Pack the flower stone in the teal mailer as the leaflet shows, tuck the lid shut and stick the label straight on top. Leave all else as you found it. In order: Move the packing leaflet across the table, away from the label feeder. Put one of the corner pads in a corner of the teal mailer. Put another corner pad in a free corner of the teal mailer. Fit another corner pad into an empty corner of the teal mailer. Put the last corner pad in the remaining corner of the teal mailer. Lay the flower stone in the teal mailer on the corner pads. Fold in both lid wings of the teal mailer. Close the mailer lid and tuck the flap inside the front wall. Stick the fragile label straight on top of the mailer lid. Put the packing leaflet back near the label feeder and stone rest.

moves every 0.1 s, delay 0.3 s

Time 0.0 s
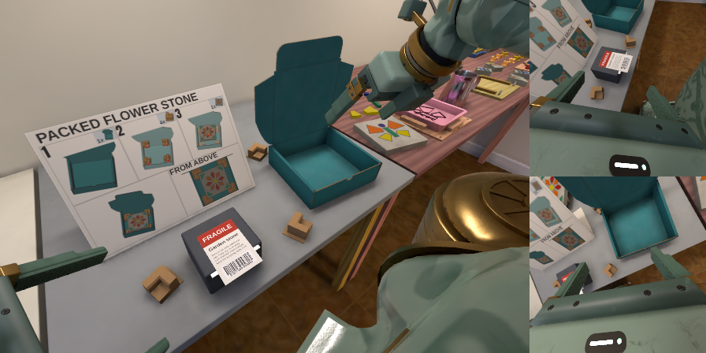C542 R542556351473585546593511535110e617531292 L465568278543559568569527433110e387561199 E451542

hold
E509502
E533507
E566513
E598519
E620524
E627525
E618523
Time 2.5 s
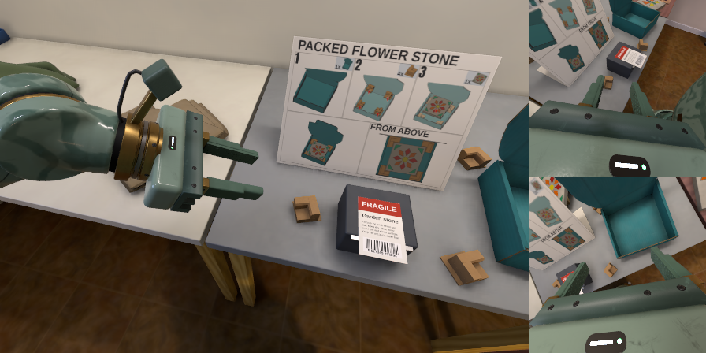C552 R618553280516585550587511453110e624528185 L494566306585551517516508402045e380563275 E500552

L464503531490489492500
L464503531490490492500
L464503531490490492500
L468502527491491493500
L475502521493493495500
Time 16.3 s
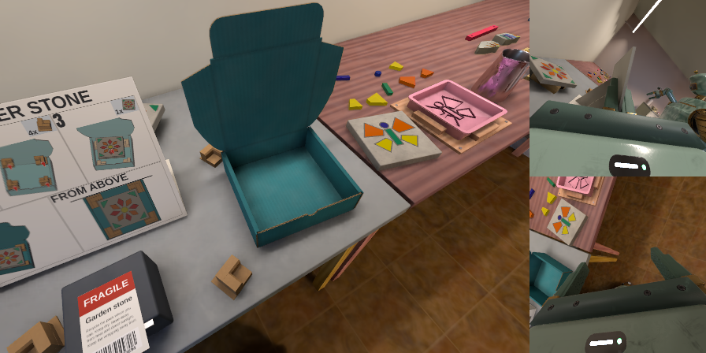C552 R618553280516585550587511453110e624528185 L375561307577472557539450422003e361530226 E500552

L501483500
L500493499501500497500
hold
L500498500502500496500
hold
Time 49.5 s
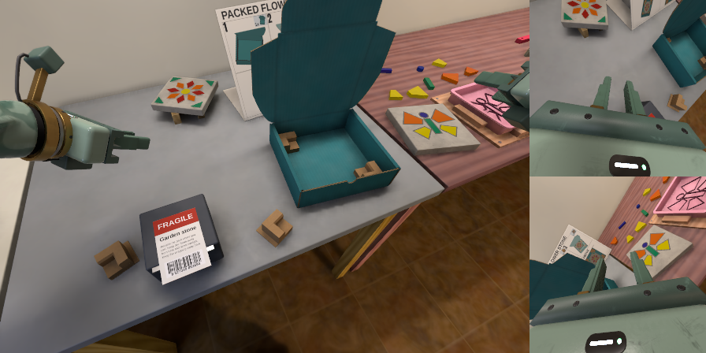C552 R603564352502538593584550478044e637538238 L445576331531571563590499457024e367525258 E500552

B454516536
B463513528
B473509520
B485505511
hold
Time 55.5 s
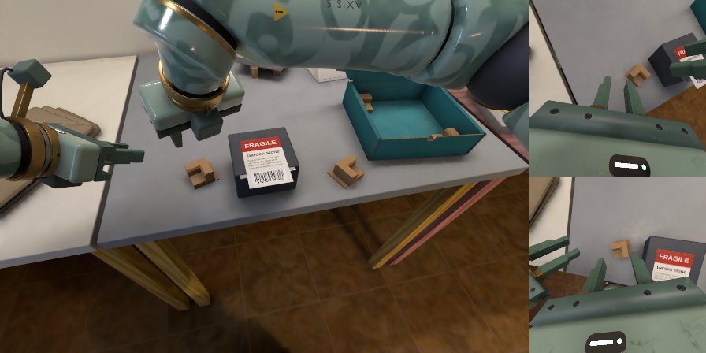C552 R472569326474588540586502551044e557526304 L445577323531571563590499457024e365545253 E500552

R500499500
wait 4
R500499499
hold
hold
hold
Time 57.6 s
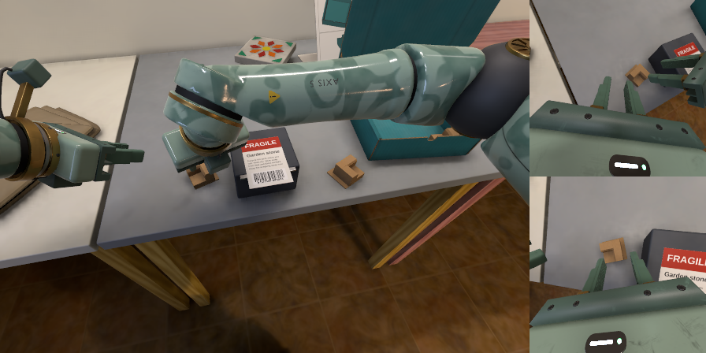C552 R473587327476587542587500550044e558536305 L445577323531571563590499457024e365545253 E500552

R496525506
R497519504
R500511501
hold
R500499500
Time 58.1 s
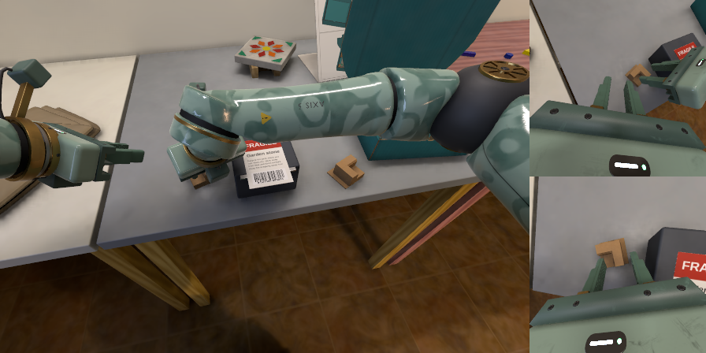C552 R472596329476587542587500550044e557541305 L445577323531571563590499457024e365545253 E500552

R500499500500501500473
hold
hold
hold
hold
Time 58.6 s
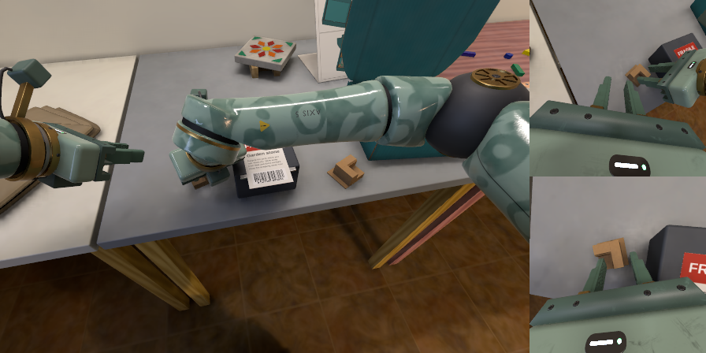C552 R472598330476587542587500549027e556543305 L445577323531571563590499457024e365545253 E500552

hold
R500482499
R500465499
R501455499500502500500
R503451501500504500500
R515456506500504500500
R528465511500505500500
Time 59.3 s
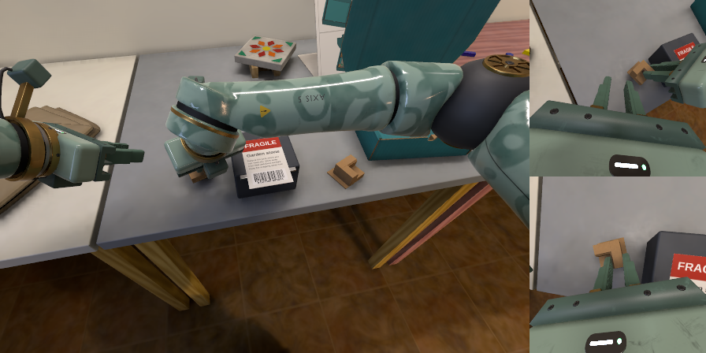C552 R472588330476587543587500549018e557535305 L445577323531571563590499457024e365545253 E500552

R540481516500505500500
R546493519500504500500
R549499521500504500500
R549500521500504500500
R548500520500504500500
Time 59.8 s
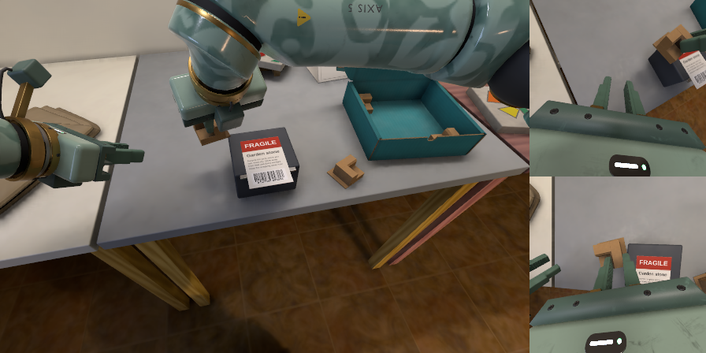C552 R483570334480587544591500542018e566526304 L445577323531571563590499457024e365545253 E500552

R549499520500505499500
R549499520500505499500
R549499520500504500500
R549500520500504500500
R548499520501505500500
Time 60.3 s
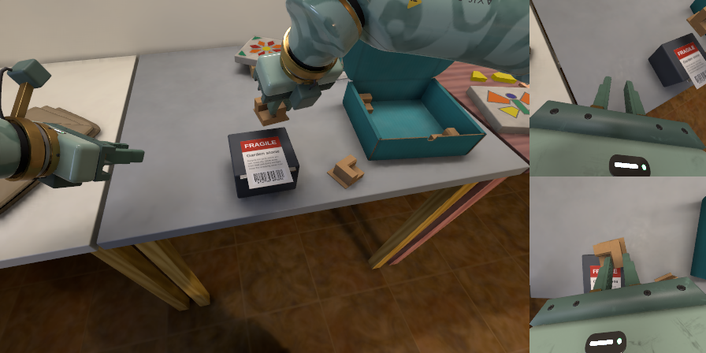C552 R513570347484587546594500534018e592528298 L445577323531571563590499457024e365545253 E500552

R548499520500505500500
R549499520500504499500
R549500520500504499500
R549500520500505500500
R549499520501505500500
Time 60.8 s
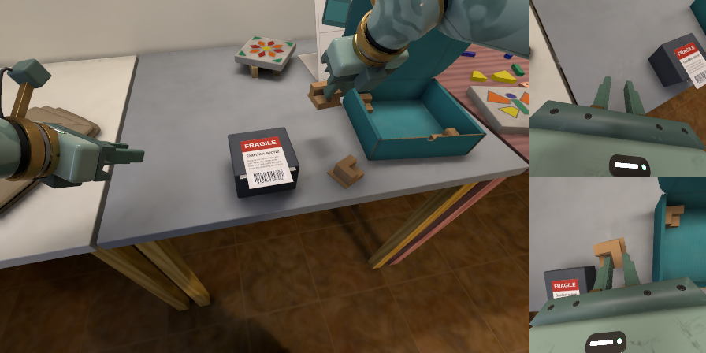C552 R537570357487587547596500527018e604530291 L445577323531571563590499457024e365545253 E500552

R549499520501504500500
R548499520500504500500
R548499520500504500500
R548499519501504500500
R549499519501505500500
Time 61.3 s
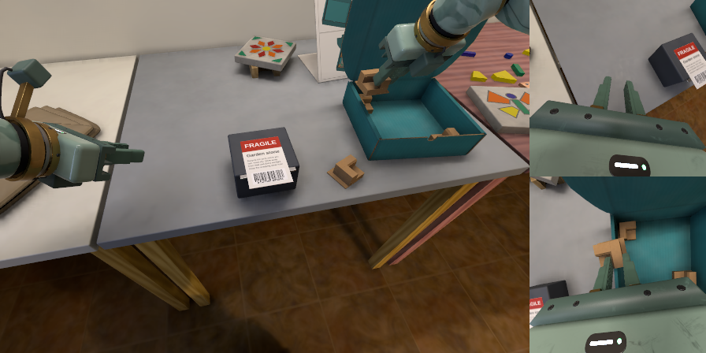C552 R567570369491587548598500518018e613532284 L445577323531571563590499457024e365545253 E500552

R549499520500505499500
R545503519500504499500
R530520513501504500500
R515538506501503500500
R505542502
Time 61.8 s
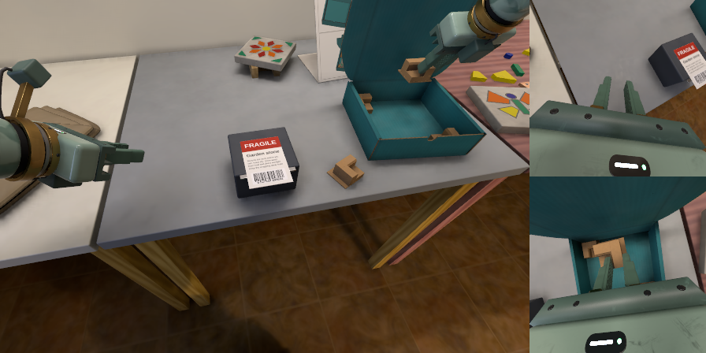C552 R591570379494588548599500511018e614532284 L445577323531571563590499457024e365545253 E500552

R501535500
R500520499
hold
hold
R499499499
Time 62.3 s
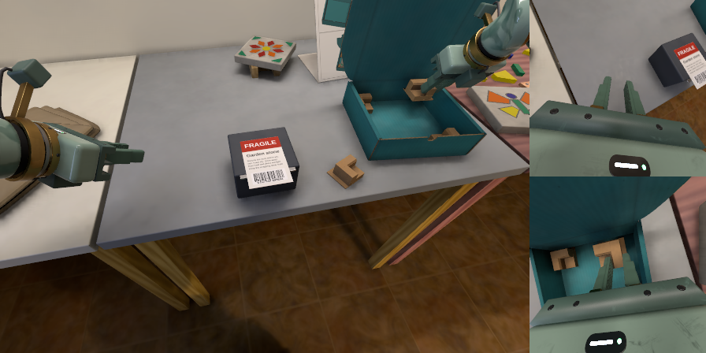C552 R600587382496587549600500507018e613540284 L445577323531571563590499457024e365545253 E500552

R500501500
R504511506500501500500
R507520512
R506519512
R504512508501500500505
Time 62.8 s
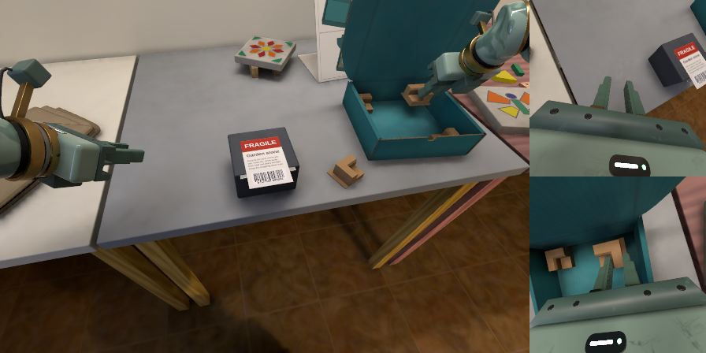C552 R600589382496587549600500507018e613541284 L445577323531571563590499457024e365545253 E500552

R502504503
hold
hold
R500498500
R499491499
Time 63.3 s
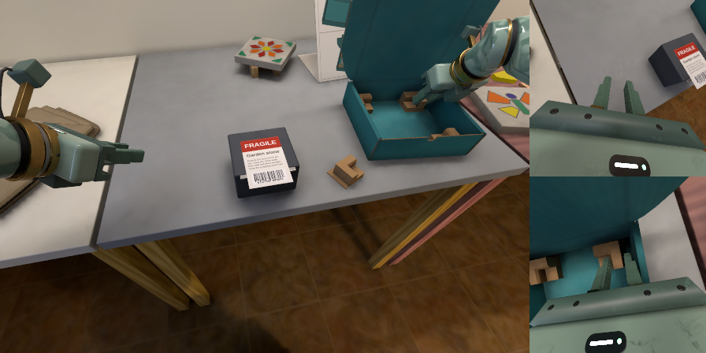C552 R603597387497587549600500507023e608545288 L445577323531571563590499457024e365545253 E500552

R497484499499500500500
R487485499
R476491499
R477500499
R486507499
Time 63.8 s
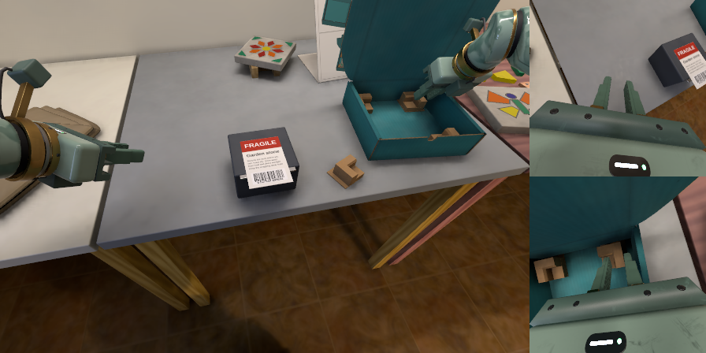C552 R602593387497587549600500506023e608544288 L445577323531571563590499457024e365545253 E500552

R495512499
R501512500
R506508501
R510502502
R510500502
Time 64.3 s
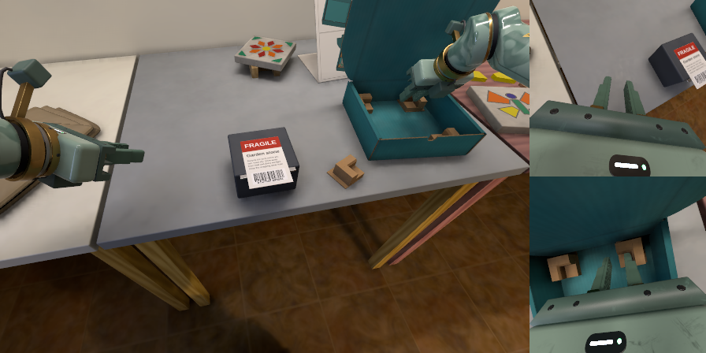C552 R594596387497587548600500506023e607545289 L445577323531571563590499457024e365545253 E500552

R508499501
R505500501
hold
hold
hold
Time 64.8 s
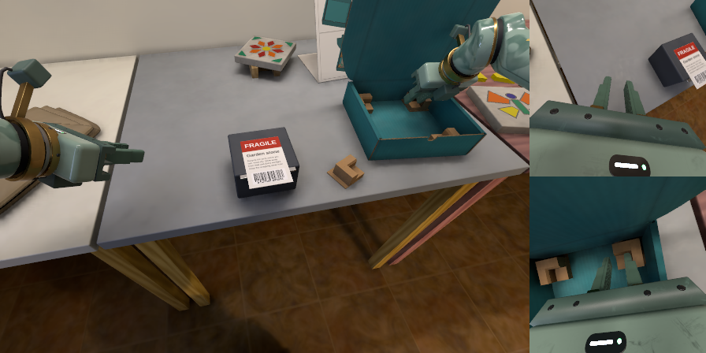C552 R598597388497587548600500507023e606545290 L445577323531571563590499457024e365545253 E500552

R495485495
R490471491500499500521
R487463485500498500500
R485465479500496500500
R479476471500494500500
R472490464500491500500
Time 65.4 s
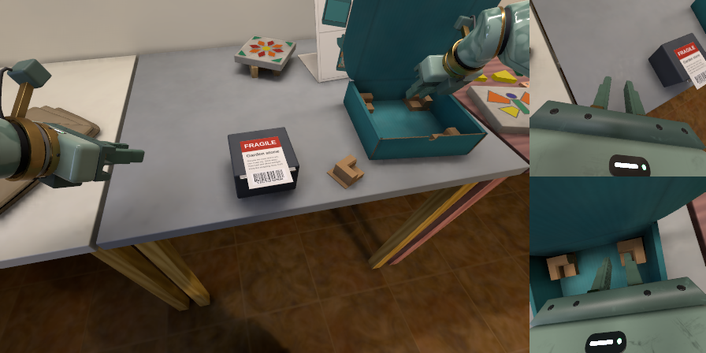C552 R595589386496587549600500507044e610540287 L445577323531571563590499457024e365545253 E500552

R468497461500489500500
R468499461499489500500
R468500460499489500500
R467501460499489500500
R467501460499489501500
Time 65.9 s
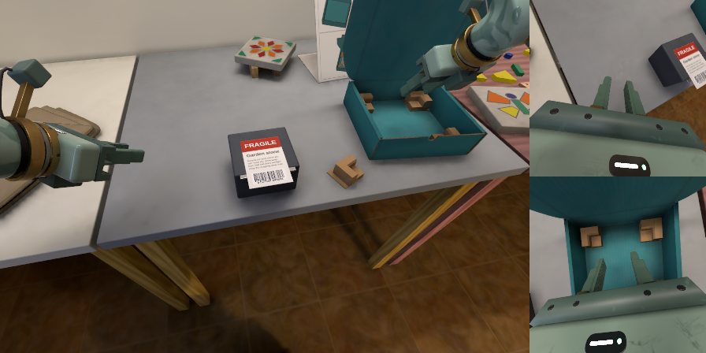C552 R583580370491587549598499520044e619538278 L445577323531571563590499457024e365545253 E500552

R467501461499489501500
R468502460500489500500
R468504460500489500500
R468508461499489500500
R469511462499489500500
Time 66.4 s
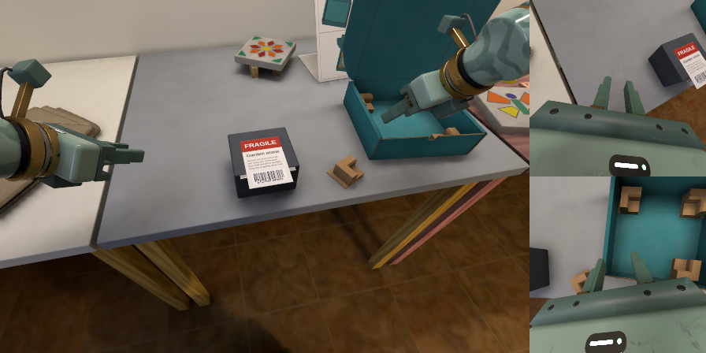C552 R563581347480587545591499541044e625538270 L445577323531571563590499457024e365545253 E500552

R473513467499490501500e500502500
R479511474499493501500
R488506485500496500500
hold
hold
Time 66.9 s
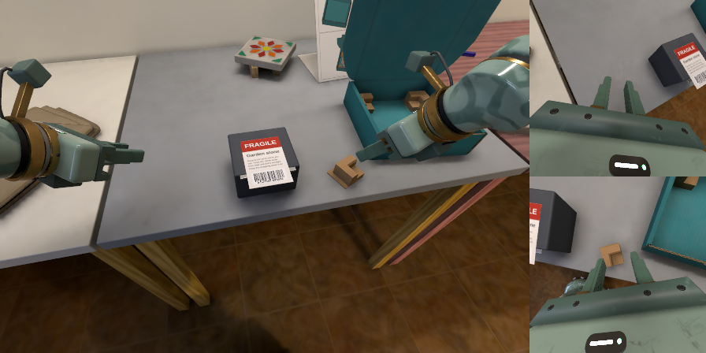C552 R549585329473587541583499556044e625539270 L445577323531571563590499457024e365545253 E500552

hold
hold
R498509501
R496518503
R496519503500501500500
R497516502
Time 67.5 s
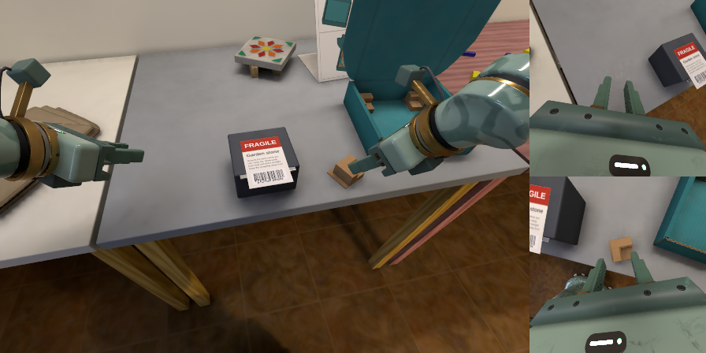C552 R545587325471587540581499559044e625541270 L445576323531571563590499457024e365545253 E500552

R498514502
R498512502
R499507500
hold
hold
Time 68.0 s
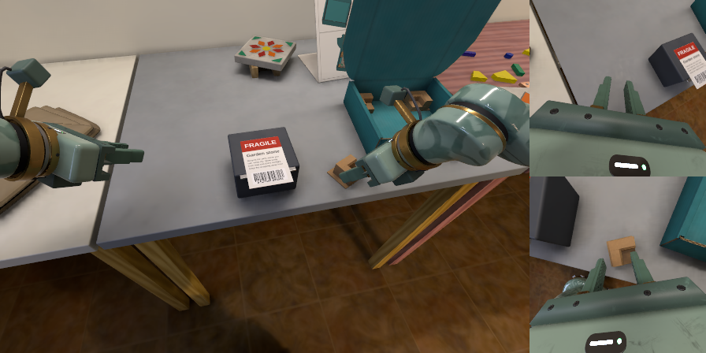C552 R544597327472587540581499559044e623545272 L445576323531571563590499457024e365545253 E500552

R500500500500500500472
R500500500
hold
hold
hold
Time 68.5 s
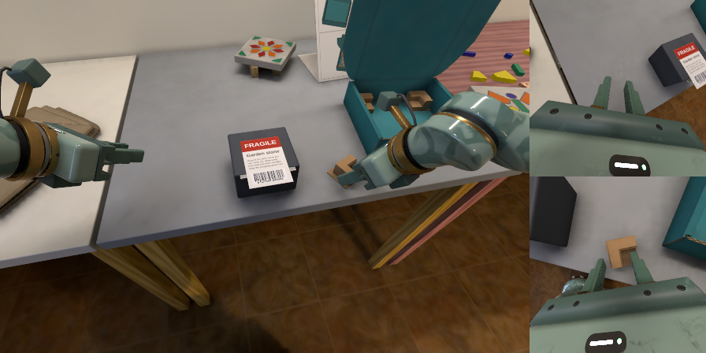C552 R543598327472587540581499559024e623545272 L445577323531571563590499457024e365545253 E500552

hold
R500482499500498500500
R500465499500495500500
R499460499500489500500
R501463501500484500500
R507471506500482500500
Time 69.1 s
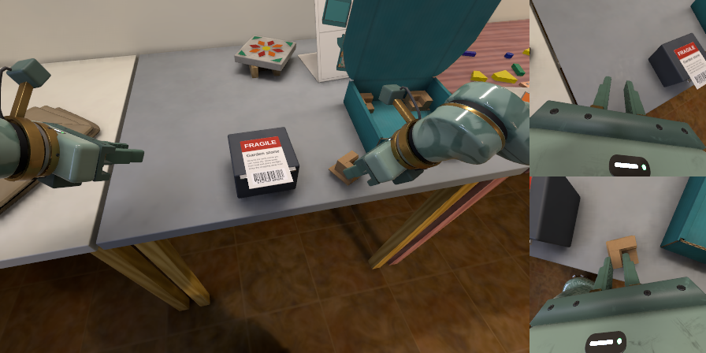C552 R543593327471587539580499560018e623544272 L445577323531571563590499457024e365545252 E500552

R514481511500481500500
R520490517500481501500
R524495521500481501500
R526497522501481500500
R526497521501482499500
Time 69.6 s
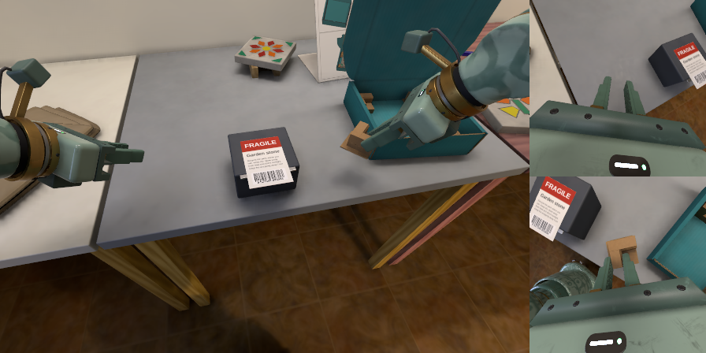C552 R548578330460587528557500582018e625537270 L445577323531571563590499457024e365545253 E500552

R525498521501482499500
R525498522501481500500
R527498522500481500500
R527500521501481499500
R525509519501483499500
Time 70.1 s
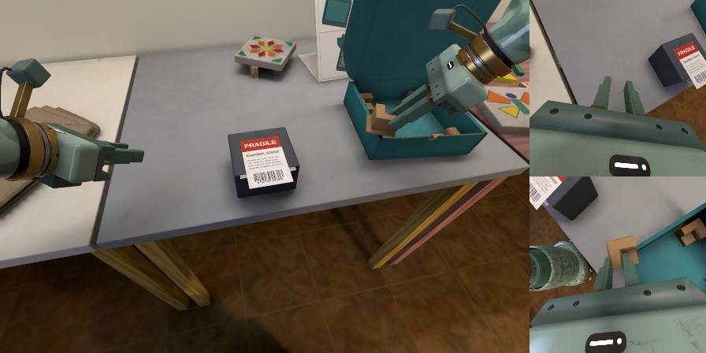C552 R563576344452587511522500598018e622536274 L445577323531571563590499457024e365545253 E500552

R521520517501485499500
R513529511501491499500
R505532504
R501521500
hold
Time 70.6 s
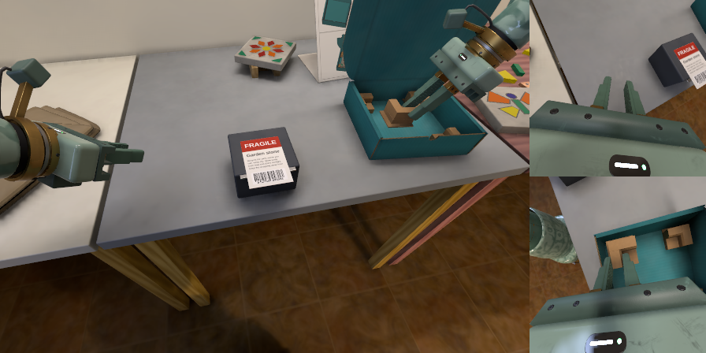C552 R575582353451587497494500600018e615535283 L445577323531571563590499457024e365545253 E500552

R500500499
hold
R500501499
R495510495
R490519491500501501500
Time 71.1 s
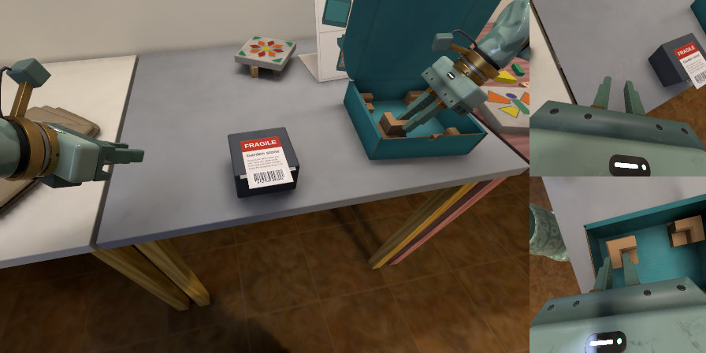C552 R575589353451587497493500600018e614539284 L445576323531571563590499457024e365545253 E500552

R490518492
R493512494500501500506
R495505497500500500500
hold
hold
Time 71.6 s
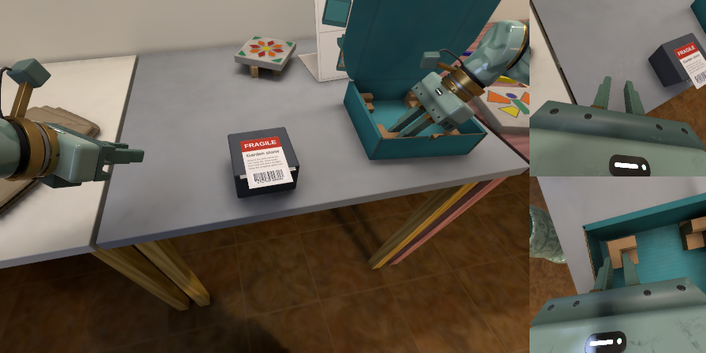C552 R571597350451587498495500600025e616543281 L445577323531571563590499457024e365545253 E500552

R500498499
R500491499
R500484502500499499500
R499486513
R497492522500500500500
R497501521
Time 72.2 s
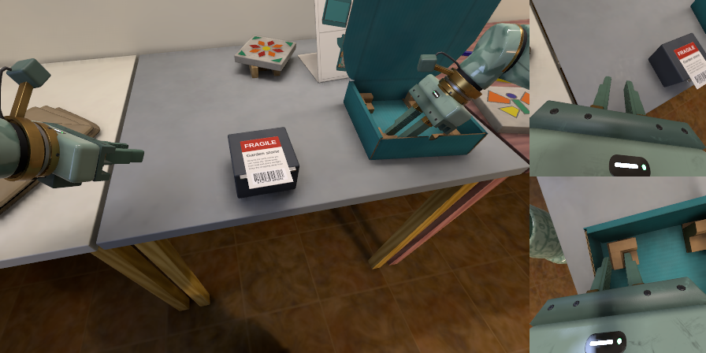C552 R571596350451587497494500600024e616543281 L445577323531571563590499457024e365545253 E500552

R499507514
R500511505
R500512499
R500508493
R500503489
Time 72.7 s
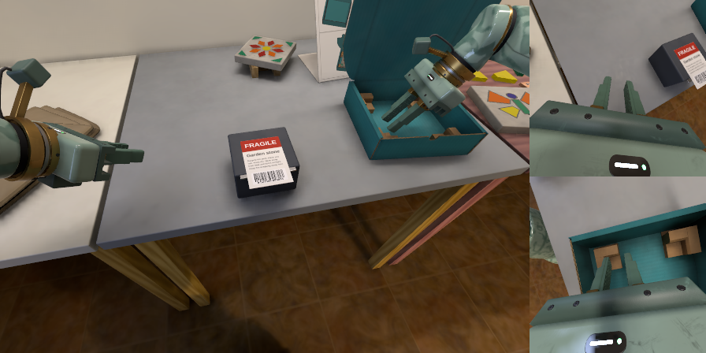C552 R570593359451587497494500600024e607541289 L445577323531571563590499457024e365545253 E500552

R499500489
R499499491
R499499495
hold
hold
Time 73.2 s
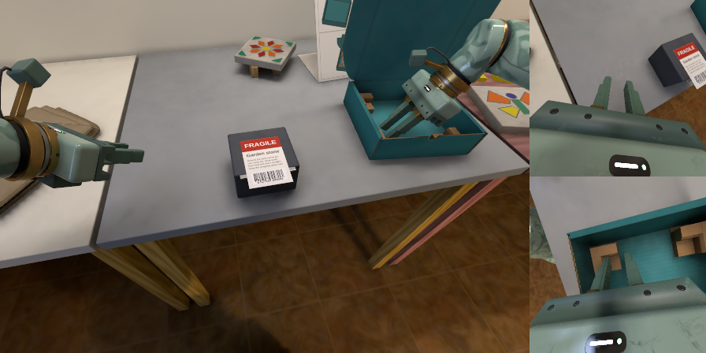C552 R570597355451587497494500600024e610543286 L445576323531571563590499457024e365545253 E500552

R503485505 L504501516499498501476
R505470510500500500476 L508502534498497501500
R502464511500504500500 L510502546497496501500
R495465507500509500500e500482500 L511502550497495501500
R486475506501513501500 L512502551497494501500
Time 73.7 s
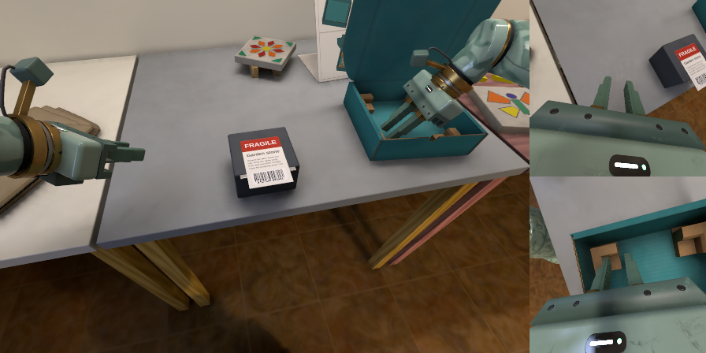C552 R571592356451587497494500600024e610540287 L446577328529572563591499458011e368548260 E500552

R479488506501516501500 L511502552496494501500
R476494506500518501500 L511503553496494501500
R476495506500518502500 L511502552497494501500
R477495505501518502500 L511501551497494501500
R477495506501518501500 L511501550497494501500
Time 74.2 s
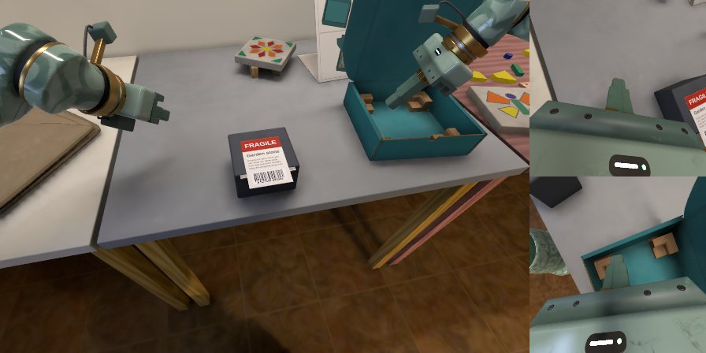C552 R564580360451587509516499599000e611536286 L452579356522578559594498467000e385551283 E500552

R477495506501518501500 L510501545498495501500
R477495505501518502500 L507501537499496501500
R477495505500518502500 L504500521
R477496505500517501500 L501499507500499500500
R476497505501517501500
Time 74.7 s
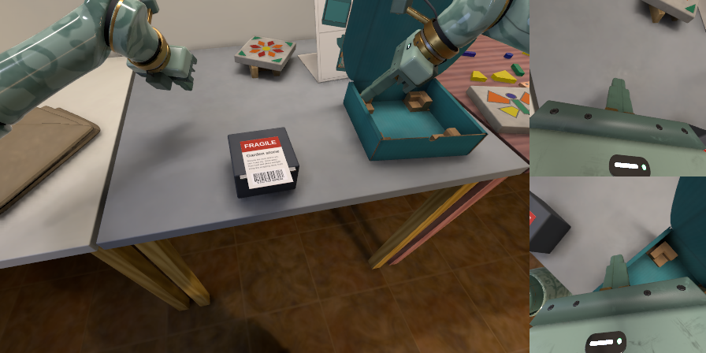C552 R552578364455586525546498589000e610537286 L458581381516582556597498476000e402549296 E500552

R477498505501518501500 L500499499
R478499505501518501500
R477499505501518502500
R477500505501518502500
R478500504500518501500
